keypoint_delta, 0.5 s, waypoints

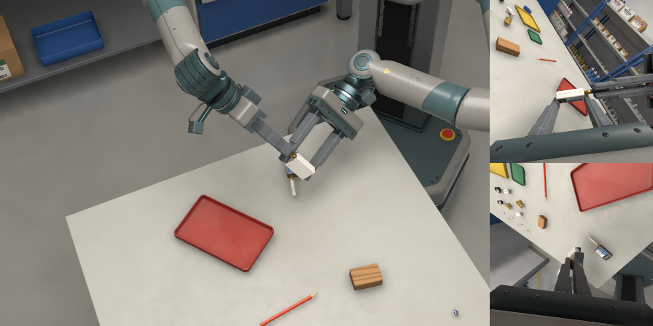R -18 1351 1011, 61 78 -13, -43 46 77, 8. L 5 1415 1009, -62 36 -69, -60 -79 13, 59. Camera 1524, -6 81 58, 100 7 0

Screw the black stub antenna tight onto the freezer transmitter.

R501499500476519504520484494 L500500501507507498494491500
